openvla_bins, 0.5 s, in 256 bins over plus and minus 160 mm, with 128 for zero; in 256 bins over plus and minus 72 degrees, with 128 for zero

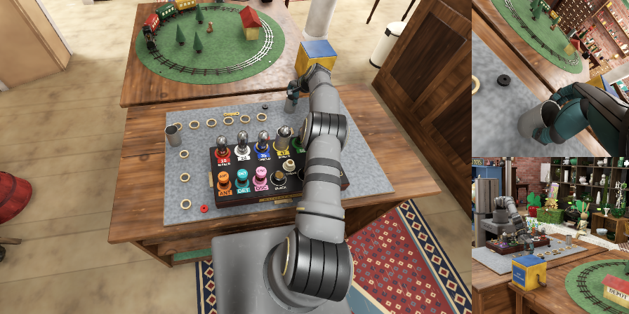R 229 -238 943, 0 56 83, -16 -82 55, 44, tips 12 11 104, 18 68 105, 3 68 105. Base. Head -9 56. Camera 725, 0 -56 -83

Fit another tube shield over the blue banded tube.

116 135 102 128 123 121 86 129 137 127 127 123 127 128 127 128 128 128 128 128 128
